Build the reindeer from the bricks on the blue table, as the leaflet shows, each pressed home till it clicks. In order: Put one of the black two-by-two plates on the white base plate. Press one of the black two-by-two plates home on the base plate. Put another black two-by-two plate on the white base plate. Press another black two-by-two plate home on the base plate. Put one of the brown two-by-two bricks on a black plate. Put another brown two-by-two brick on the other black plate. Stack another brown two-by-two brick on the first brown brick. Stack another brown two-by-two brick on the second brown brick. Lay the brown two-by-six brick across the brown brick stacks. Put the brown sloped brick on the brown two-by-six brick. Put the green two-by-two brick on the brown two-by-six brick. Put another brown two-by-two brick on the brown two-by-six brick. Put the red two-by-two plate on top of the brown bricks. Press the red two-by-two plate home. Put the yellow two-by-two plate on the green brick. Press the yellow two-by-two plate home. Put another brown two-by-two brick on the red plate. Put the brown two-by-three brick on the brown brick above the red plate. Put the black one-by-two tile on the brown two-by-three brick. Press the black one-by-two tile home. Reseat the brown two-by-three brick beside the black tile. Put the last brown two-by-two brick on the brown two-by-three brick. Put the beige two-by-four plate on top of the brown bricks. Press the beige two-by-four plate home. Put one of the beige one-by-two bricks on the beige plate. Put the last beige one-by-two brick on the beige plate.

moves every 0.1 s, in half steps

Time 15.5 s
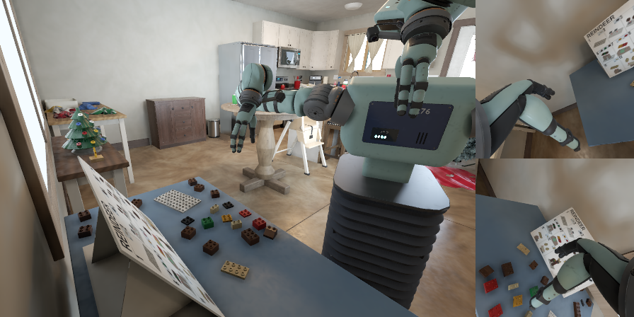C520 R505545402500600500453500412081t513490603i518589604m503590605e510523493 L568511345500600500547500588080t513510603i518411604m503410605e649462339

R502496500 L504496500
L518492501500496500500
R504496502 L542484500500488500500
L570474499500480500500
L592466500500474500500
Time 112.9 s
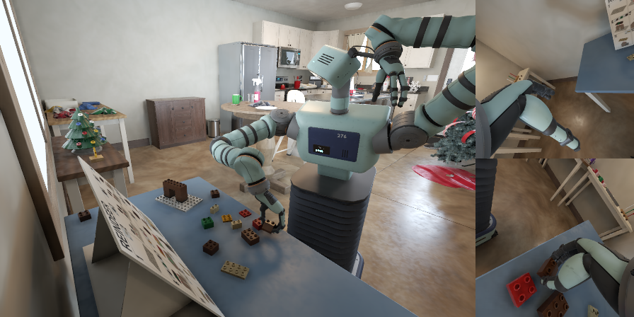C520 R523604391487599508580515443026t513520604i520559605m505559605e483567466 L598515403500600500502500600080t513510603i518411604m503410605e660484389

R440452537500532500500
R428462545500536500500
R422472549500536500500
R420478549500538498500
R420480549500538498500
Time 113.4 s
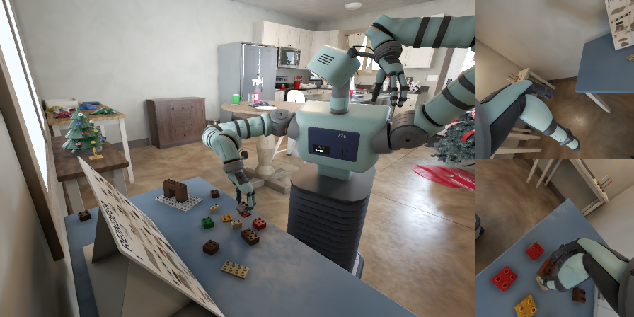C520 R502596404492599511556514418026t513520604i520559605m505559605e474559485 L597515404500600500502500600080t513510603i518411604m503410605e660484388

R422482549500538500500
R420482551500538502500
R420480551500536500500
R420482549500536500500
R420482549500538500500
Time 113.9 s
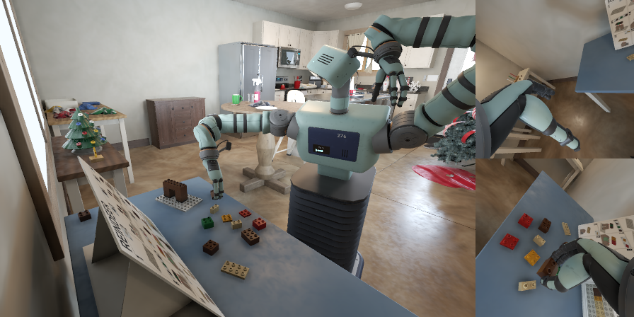C520 R480592417497599513524513404026t513520604i520559605m505559605e472551505 L597515404500600500502500600080t513510603i518411604m503410605e660484388

R422482549500538500500
R422480549500538502500
R420480549500538502500t502526491
R422482549500536500500
R422482551500536500500
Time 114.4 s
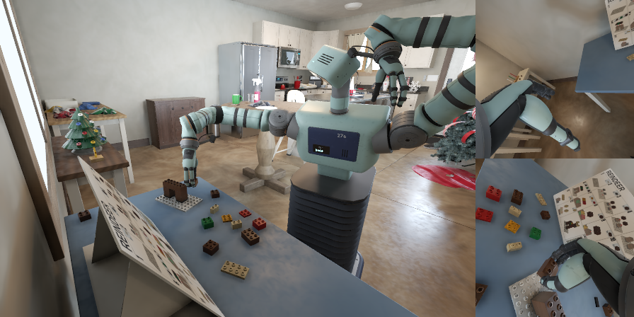C520 R458587431502599513489513401026t513520604i520559605m505559605e475542519 L597515404500600500502500600080t513510603i518411604m503410605e660484388

R420482551498538502500
R420484551500538502500
R422488549500538500500
R426496547500536500500
R444514536500530502500
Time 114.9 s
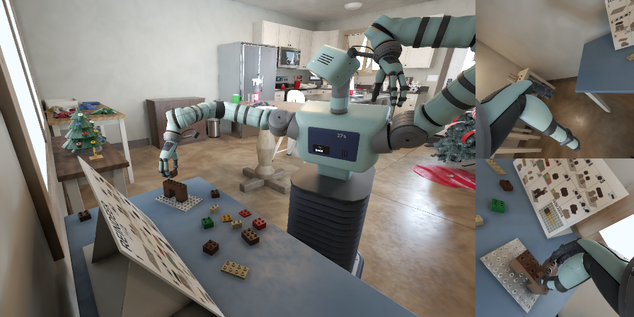C520 R436586444506599510456512411026t513520604i520559605m505559605e477537525 L597515404500600500502500600080t513510603i518411604m503410605e660484388

R465528525500522502500
R486518511
hold
R502496500
hold
hold
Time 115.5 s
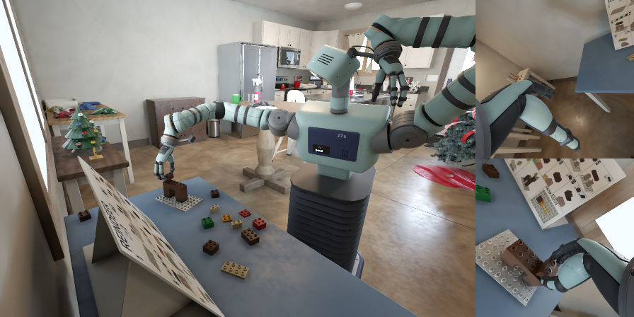C520 R433589446506599510450512414026t513520604i520559605m505559605e477537526 L597515404500600500502500600080t513510603i518411604m503410605e660484388

R504502500500502502500
R504506500500500504500
R504506502500500504500
R504504500
R502500500
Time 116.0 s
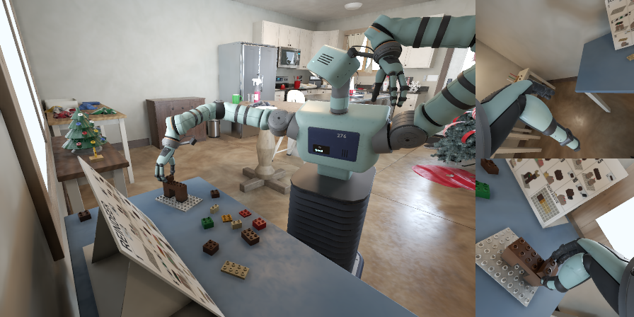C520 R433591446504599510449511415026t513520604i520559605m505559605e477538526 L597515404500600500502500600080t513510603i518411604m503410605e660484388

hold
R502498502
R504500502
hold
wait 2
R502502500
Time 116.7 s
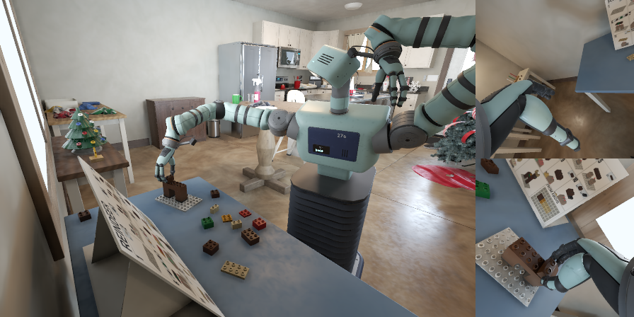C520 R433592446504599510449511415026t513520604i520559605m505559605e477538526 L597515404500600500502500600080t513510603i518411604m503410605e660484388

R500506500500498500500
R500510502
R502512502
R500514502
R500514502
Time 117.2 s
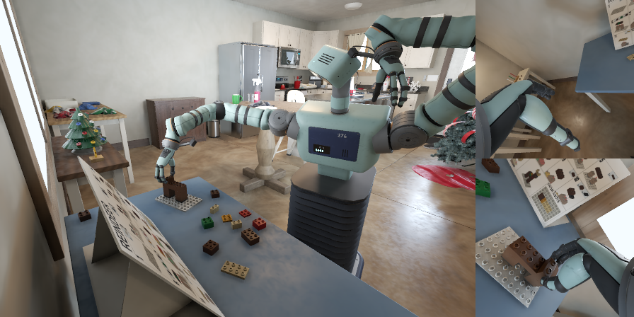C520 R433593446504599510450510414026t513520604i520558605m505558605e477538526 L598515404500600500502500600080t513510603i518411604m503410605e660484388

hold
hold
R502504502t501527490i498488497m500487495
R502496502
hold
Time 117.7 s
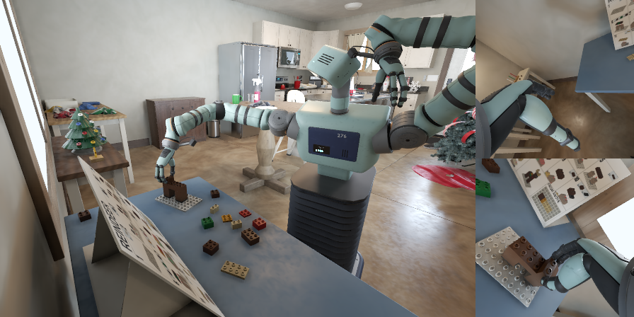C520 R433593446504599510450511414026t512520604i520559605m505558605e477538526 L597515403500600500502500600080t513510603i518411604m503410605e660484388

hold
R502496502
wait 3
Rt501515496i499493499m500492498
Rt500501500i500499500m500499500
Rt500499500i500501500m500501500
Rt500499500i500501500m500501500
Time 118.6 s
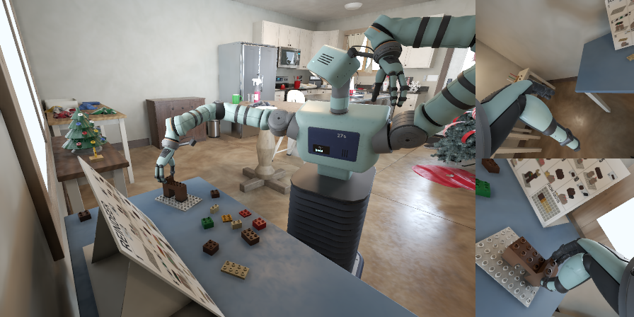C520 R432592446504599510450511414029t512518605i520560605m505560605e477538526 L597515404500600500502500600080t513510603i518411604m503410605e660484388

Rt500499500i500502500m500502500
Rt500498500i500503500m500502500
Rt500495500i500505500m500505500
Rt500496500i500503500m500503500
Rt500498500i500501500
hold
R504486498t500498500i500502500m500502500
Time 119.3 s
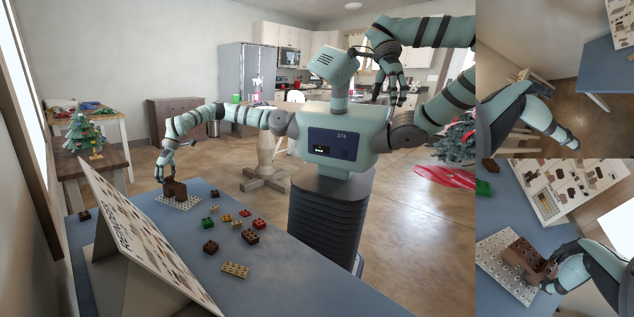C520 R432593446504599510450511414039t512514605i520565605m505565605e477538526 L597515404500600500502500600080t513510603i518411604m503410605e660484388

R508466494500502500500
R525460479498508500500
R550474452496518502500
R569496433496526504500
R573512427496528504500
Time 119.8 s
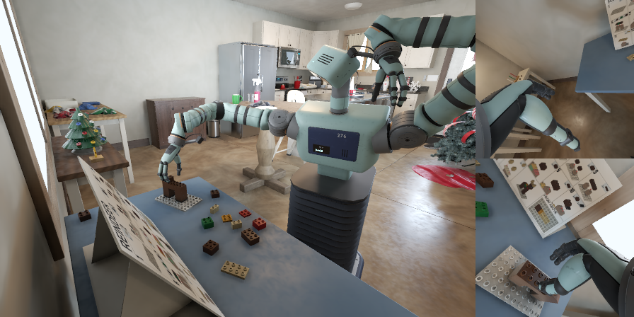C520 R442587436504600508439508421042t512512605i520566605m506566605e476539523 L597515404500600500502500600080t513510603i518411604m503410605e660484388

R573522425496528504500
R573526427496528504500
R573526427496528504500
R575526427496528504500
R575526427494528504500
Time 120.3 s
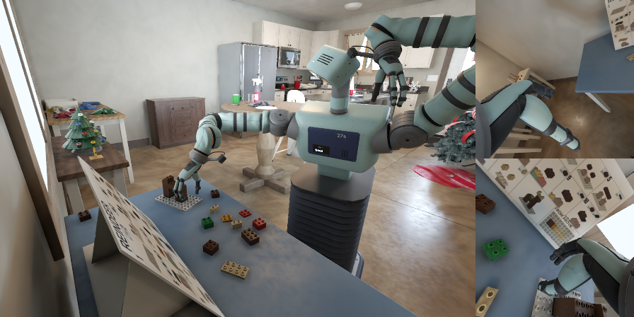C520 R459594418502600504422504437042t512512605i520567605m506566605e472550504 L597515404500600500502500600080t513510603i518411604m503410605e660484389

R573528429494528502500
R563528437496524502500
R548528454498518502500
R531520471498512502500
R514508489
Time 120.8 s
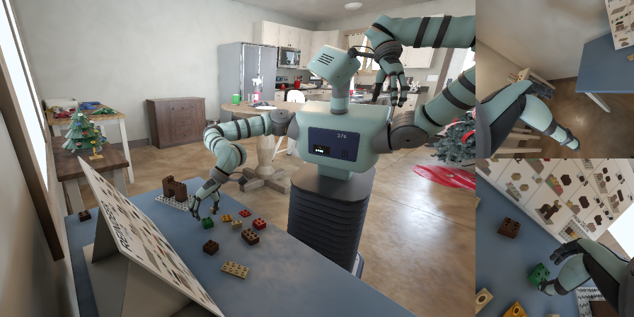C520 R475603401500600501410500456042t512512605i520567605m506566605e475559483 L598515403500600500502500600080t513510603i518411604m503410605e660484389

hold
hold
hold
R498502506
R496506510
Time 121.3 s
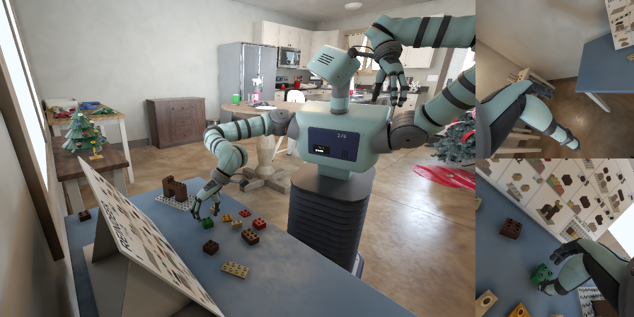C520 R476603400500600500410500456042t512512605i520567605m506566605e475559483 L598515404500600500502500600080t513510603i518411604m503410605e660484388

R498516508
R500526504t501501500
R502526502i500499500m500499500
R502518500
R502508502t500501500
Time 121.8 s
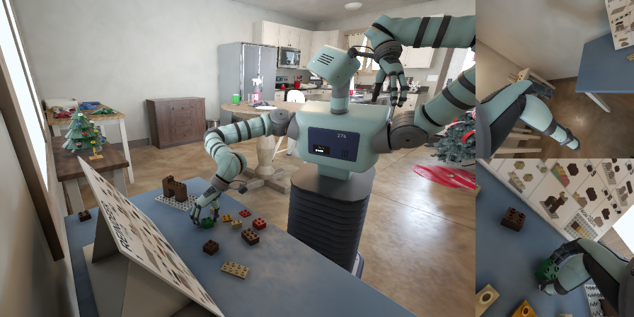C520 R475610401500600500410500456041t513513605i520566605m506566605e475562484 L597515403500600500502500600080t513510603i518411604m503410605e660484388

hold
hold
Rt500503500i500497500m500497500
Rt500505500i500495500m500495500
Rt500505500m500495500
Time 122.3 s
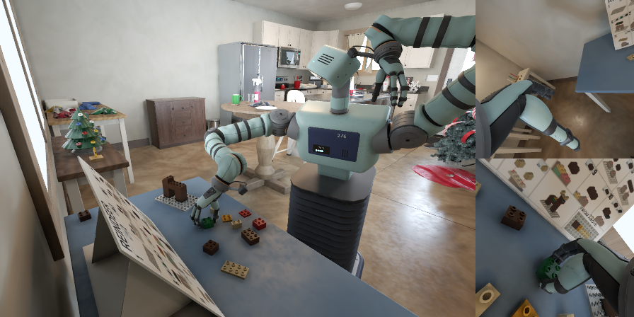C520 R475610402500600500410500456034t513516605i520562605m505562605e475563485 L597515403500600500502500600080t513510603i518411604m503410605e660484388

Rt500504500i500495500m500495500
Rt500504500i500495500m500495500
Rt500499500i500495500m500494500
Rt500505499i500498500m500498499
Rt501517496i499495498m500494497
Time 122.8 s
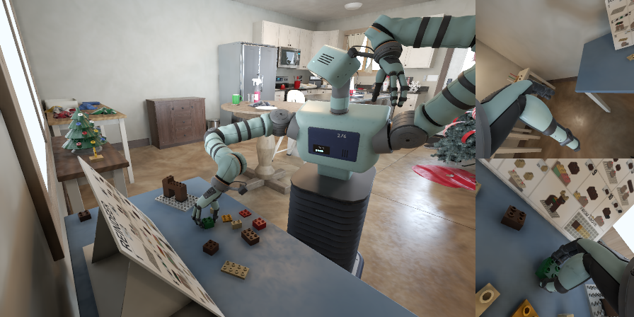C520 R475610402500600500410500456029t513517605i520558606m506558606e475562485 L598515404500600500502500600080t513510603i518411604m503410605e660484389

Rt502527491i499491497m499491495
Rt503528490i499488496m499488495
Ri499487496m499487495
Rt502525491m500486495
hold
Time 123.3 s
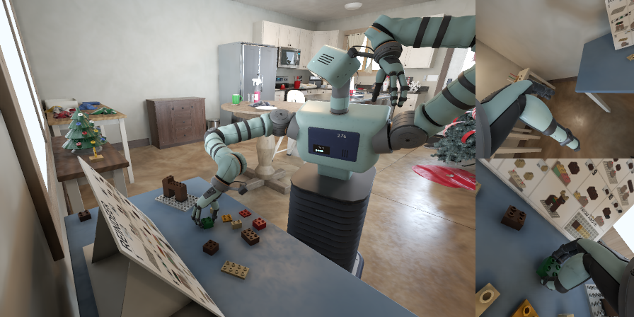C520 R475610402500600500410500456026t513520604i520559605m506558605e475563485 L598515404500600500502500600080t513510603i518411604m503410605e660484388

hold
R500474502
R498448506500496500500
R485430521500486500500
R468422539498478500500
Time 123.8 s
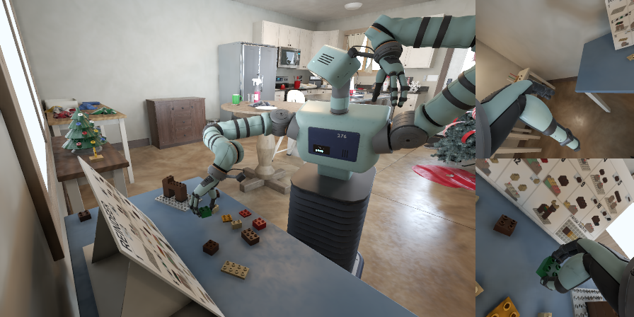C520 R472599405500600500413500450026t513520604i520558605m506558605e474558488 L598515403500600500502500600080t513510603i518411604m503410605e660484389

R454432556498474500500
R443448568500472500500
R437462573500470500500
R435472577500470500500
R435476577500472500500
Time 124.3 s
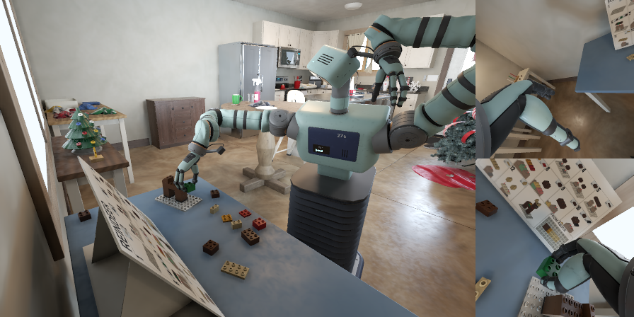C520 R458589422500600499428499430026t513520604i520558605m506558605e473545514 L597515404500600500502500600080t513510603i518411604m503410605e660484388

R435478577500472500500
R435484577500472500500
R439492571500474500500
R454510552498478500500
R473524531500484500500
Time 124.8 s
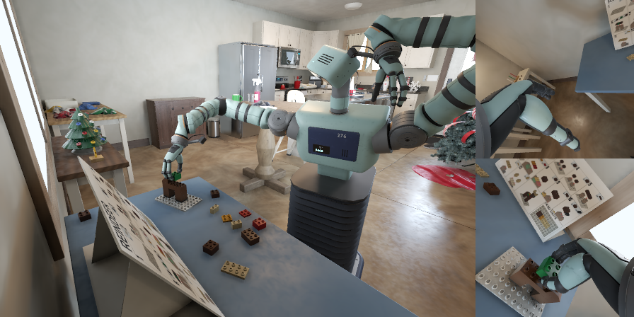C520 R440588441501600498448499414026t513520604i520558605m506558605e479533530 L597515404500600500502500600080t513510603i518411604m503410605e660484388

R489516514
R500504504500498502500
hold
R504496502
hold
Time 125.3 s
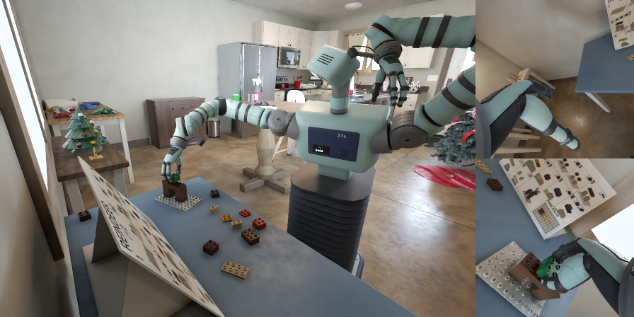C520 R439590442500600498450498413026t513520604i520558605m506558605e480533530 L597515404500600500502500600080t513510603i518411604m503410605e660484388

R500500502t503526491
R498504504502502502500
R500504502
R502502502
R502500502
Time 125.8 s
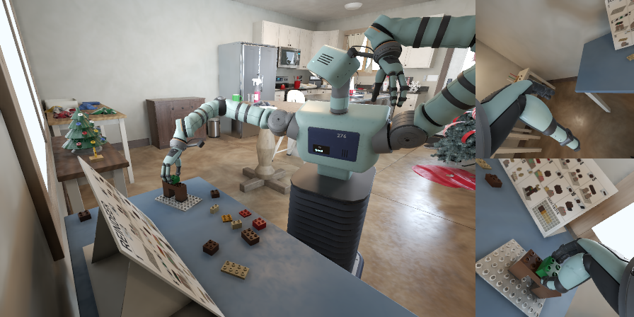C520 R438592443499600499449499414026t513520604i520558605m506558605e479534530 L597515404500600500502500600080t513510603i518411604m503410605e660484388

R502500502
R500500500
hold
R504498500
R506498502
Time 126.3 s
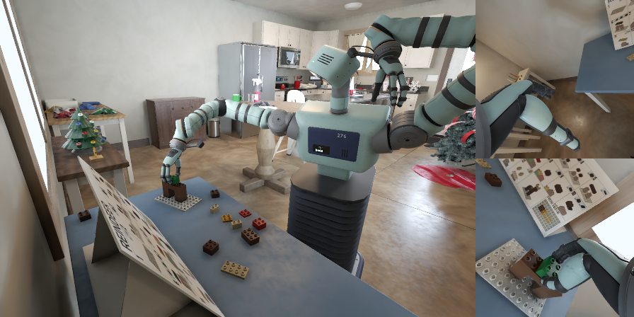C520 R438592443499600499449499414026t513520604i520558605m506558605e479534530 L597515404500600500502500600080t513510603i518411604m503410605e660484388

R504498502
R502500500
hold
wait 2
R502502500
R502506502500500502500
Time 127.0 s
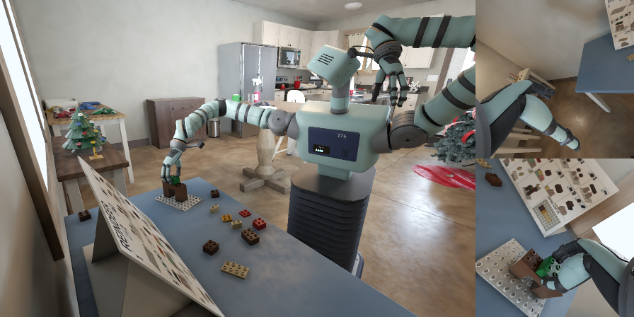C520 R438592443499600499449499414026t513520604i520558605m506558605e479534530 L597515404500600500502500600080t513510603i518411604m503410605e660484388

R502510502
R502512500
R502514500
R502512502
hold
hold
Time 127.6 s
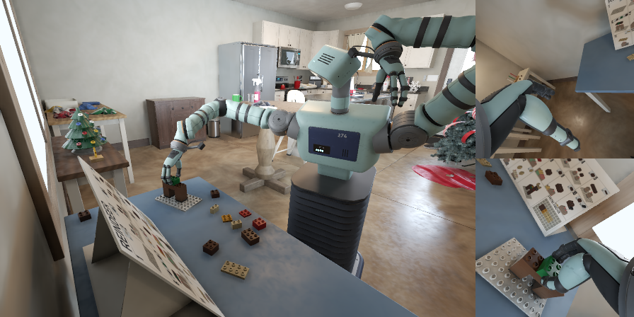C520 R439593443498600498449498414026t513520604i520558605m506558605e479535530 L598515404500600500502500600080t513510603i518411604m503410605e660484388

R500504502
R502498502
R502496500
hold
R502498502
hold
